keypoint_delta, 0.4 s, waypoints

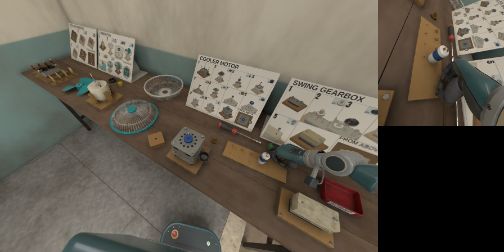R 395 555 257, 11 99 8, -58 0 82, 0, tips 18 35 106, 19 56 107, 7 45 63, -10 42 57, -22 42 51. Base. Camera 563, 0 76 65, 100 0 0

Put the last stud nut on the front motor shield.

R500491500495500504500499497t501504498i501497499m500500500r501499501l501499501 B500500500
